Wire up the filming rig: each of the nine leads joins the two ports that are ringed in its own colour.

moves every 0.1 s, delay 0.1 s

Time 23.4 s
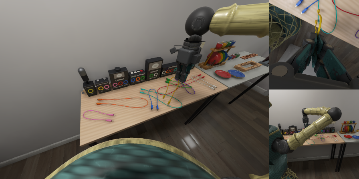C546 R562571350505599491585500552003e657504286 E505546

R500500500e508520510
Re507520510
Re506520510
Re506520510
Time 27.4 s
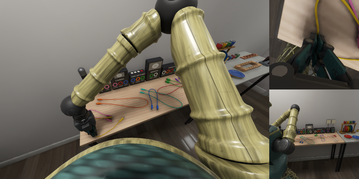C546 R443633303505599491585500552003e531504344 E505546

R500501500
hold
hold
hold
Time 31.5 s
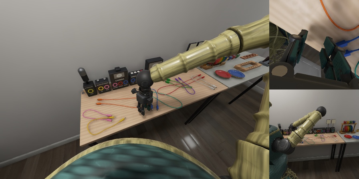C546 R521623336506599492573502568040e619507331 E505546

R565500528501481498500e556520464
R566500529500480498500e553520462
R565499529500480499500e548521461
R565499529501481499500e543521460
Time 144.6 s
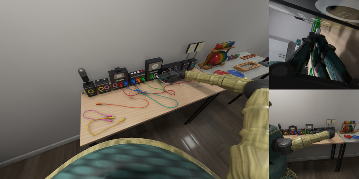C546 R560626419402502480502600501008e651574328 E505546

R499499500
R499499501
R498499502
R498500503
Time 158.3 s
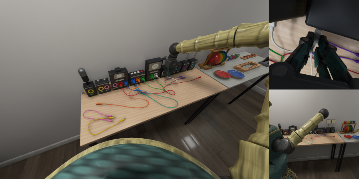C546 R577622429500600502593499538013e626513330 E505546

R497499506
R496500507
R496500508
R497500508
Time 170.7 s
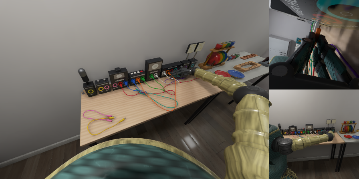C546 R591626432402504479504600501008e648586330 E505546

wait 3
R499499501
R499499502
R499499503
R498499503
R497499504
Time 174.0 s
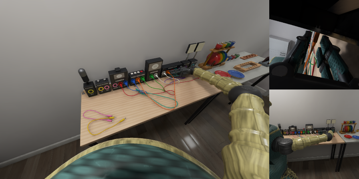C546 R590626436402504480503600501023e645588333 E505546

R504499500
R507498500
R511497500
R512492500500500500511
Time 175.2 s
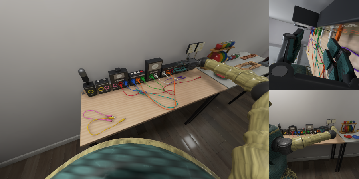C546 R600605435402519493519598503056e657570321 E505546

R514481496500521476500e527461455
R521487497499522475500e522464457
R528493497497522476500e515467465
R536496498496522476500e509464471
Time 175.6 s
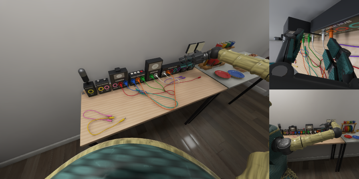C546 R606597434416550521550586492056e668554303 E505546

R543500498493522475500e503464477
R549504498491523475500
R553511499488524475500
R555518500486525476500
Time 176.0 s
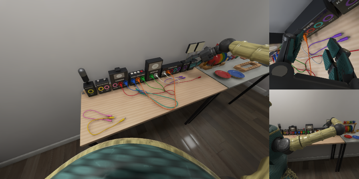C546 R625596433450578538570562465056e670539293 E505546

R553527501485524477500e478468518
R550534501484524479500e474477529
R541539501484522482500e471484537
R531540503485520485500e469492541
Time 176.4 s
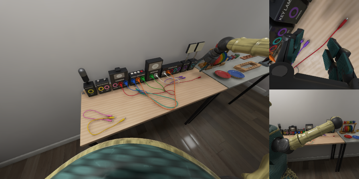C546 R648607433491595530565528429056e662526299 E505546

R520536503488517489500
R513531502490513492500
R507522501493509495500
R502515501496506497500
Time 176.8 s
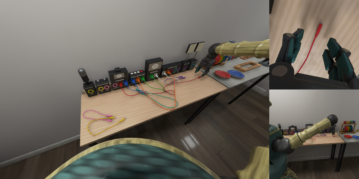C546 R659623434513598512547505412056e651525314 E505546

R500508500498503498500
R499504500
R499501500500501500500
hold
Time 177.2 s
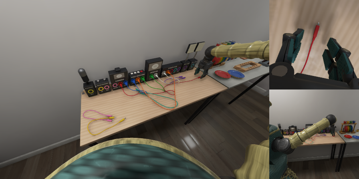C546 R660627435516598507542500409056e648526319 E505546

hold
hold
hold
R499502500500500500460
R500505500500500500460
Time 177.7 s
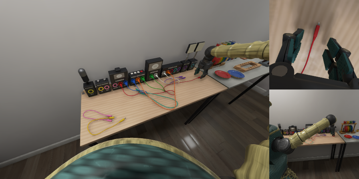C546 R660627435516598507542500409056e648526319 E505546

R501509500500499500462
R501510501e502508502
R501511501500500500500e502509502
R502510500
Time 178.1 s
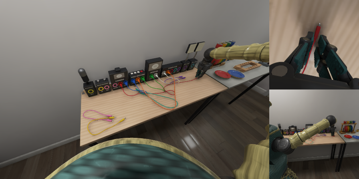C546 R661631435516598507542500409013e648528320 E505546

R502509500
R501506500
hold
hold
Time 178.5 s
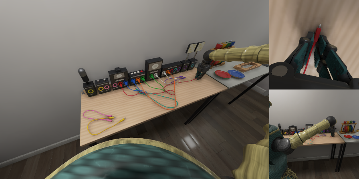C546 R661635435516598507542500409013e648531321 E505546

R500500500500500500487
hold
hold
hold
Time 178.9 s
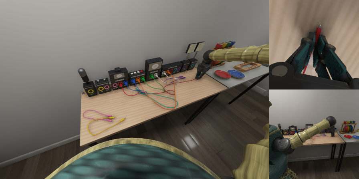C546 R661635435516598507542500409008e648531321 E505546

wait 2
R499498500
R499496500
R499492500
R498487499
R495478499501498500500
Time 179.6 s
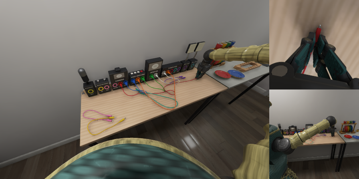C546 R661634435516598507542500409008e648530320 E505546

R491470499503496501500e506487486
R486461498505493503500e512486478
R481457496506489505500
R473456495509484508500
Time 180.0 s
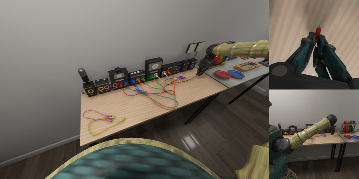C546 R658622435513598512548505412008e651524314 E505546

R467459494512481511500
R462466494513477515500e532515462
R458475494513475518500
R456485495514473521500
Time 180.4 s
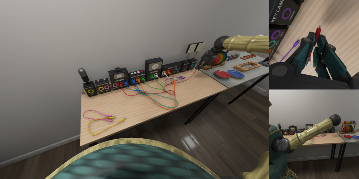C545 R644604433493595529568526431008e661523300 E505546

R455491495513472523500
R455496495511471525500
R458500496509472525500
R462504498506472526500
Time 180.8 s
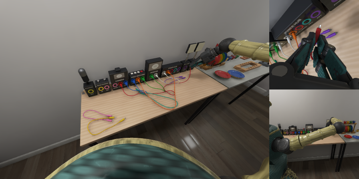C545 R625599430450580533575559469008e670538293 E505546

R466506499504473526500
R470512501502475526500e484532538
R476518502500477526500e479536542
R482524503498480525500
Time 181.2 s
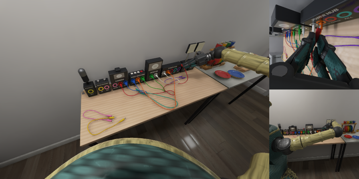C546 R610602429416553510553585500008e667553305 E505546

R488532504496484523500
R492535505496488521500
R494536505496491518500
R495531506497494514500
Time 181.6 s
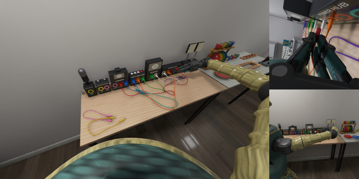C546 R604614431403522486521598506008e656572322 E505546

R495525508497497510500
R495517508498499507500
R496510507499499504500
R497505505
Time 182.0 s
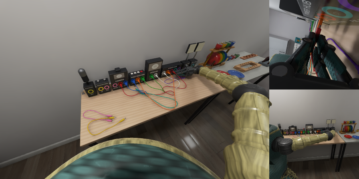C546 R603625434402505480504600502008e646585332 E505546

R497502504
R498499502
R499499501
hold
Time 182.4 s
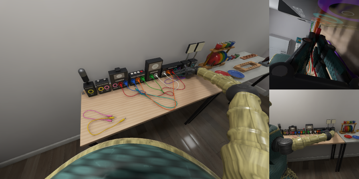C546 R602626436402504479503600502008e642587335 E505546

hold
hold
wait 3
R499499501
hold
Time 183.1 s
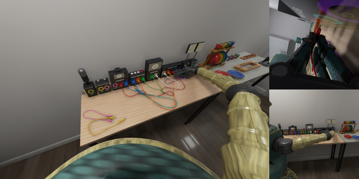C546 R602627436402504479503600502008e642587335 E505546

R498499502499499500500
R498499503
R497500505
R497500506
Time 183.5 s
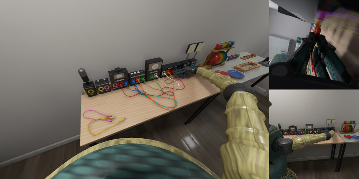C546 R601626438402503478503600501008e640588337 E505546

R497500506
R496500507
R496500507
R496500508
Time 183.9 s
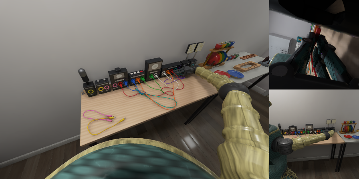C545 R601626440403503476503600501008e636589340 E505546

R496500509
hold
hold
R497500504
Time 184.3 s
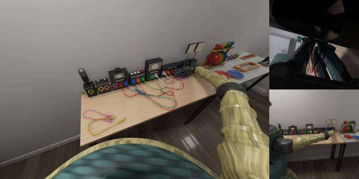C545 R601626440403503476503600501008e634590341 E505546

R497500503
R498500502
hold
R498500501
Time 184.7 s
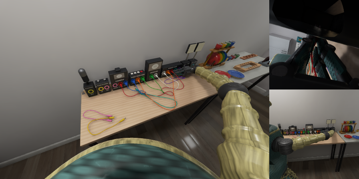C545 R601626440403503477503600501008e636589340 E505546

hold
R499500501
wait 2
R499500501500501500515
hold
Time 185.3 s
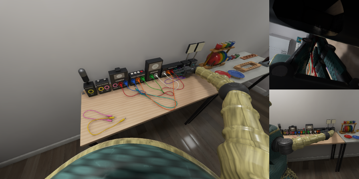C546 R601626440403503477503600501008e636589340 E505546

hold
hold
hold
R500499500
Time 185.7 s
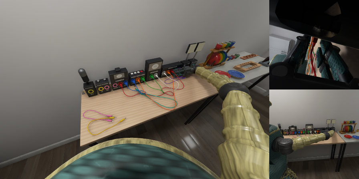C546 R601626440402503478503600501023e636589339 E505546

R502499500500501500500
R504499500
R508498499500502500500
R510497499500503500500
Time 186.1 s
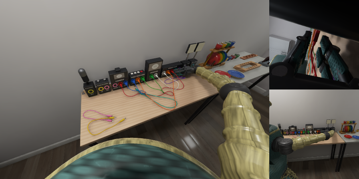C546 R602626440402503479503600501023e637589339 E505546

R512492499500503500511
R512487500501503500500
R511480500501503499522
R509474499500503498500
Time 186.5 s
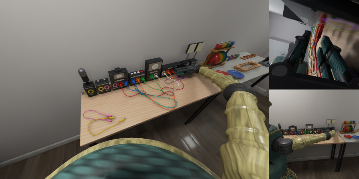C546 R607623440401503483503600501034e640587336 E505546

R505471499500504495511e519478486
R502470499501505492500e522473482
R501471498501507489500e526468476
R501475497501510486500
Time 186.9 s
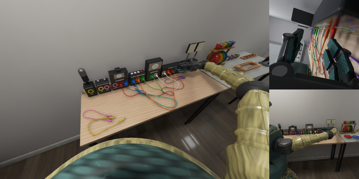C546 R610612440401510489510599502057e648577330 E505546

R504482494500513482500
R508487493500516479500
R513491491498518477500
R517494489497519477500
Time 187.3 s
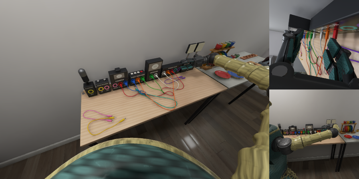C546 R612604438406535508535594498057e661562315 E505546

R518496489495519477500
R517497489493519477500e511467469
R514497491492519477500e504466477
R510498494490519477500e494459487
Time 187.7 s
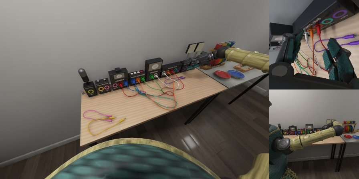C546 R620602433429565528561576478057e669546299 E505546

R505498496488520478500
R500500499486520479500
R497502501485520480500
R495507503484520481500
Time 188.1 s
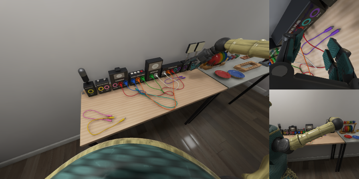C546 R623601432463587532570549447057e663526297 E505546

R495515504484519483500
R495523504484518485500e454477540
R494530504486516488500
R495535504489514492500
